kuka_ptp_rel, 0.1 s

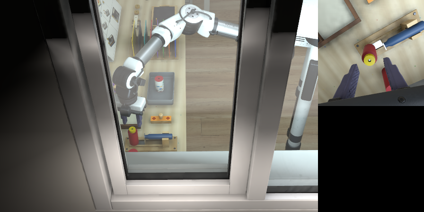R joints -6 110 -102 72 -67 86 165, 699 406 134, -1 -1 -100, -100 0 1, 46. Torso joints 553. Base. Camera 176 1437 1433, 25 -64 -73, -95 -31 -6

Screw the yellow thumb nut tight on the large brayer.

PTP_REL {A1 1.48, A2 1.57, A3 1.23, A4 2.25, A5 1.07, A6 0.62, A7 1.00}
GRIP(64.3)
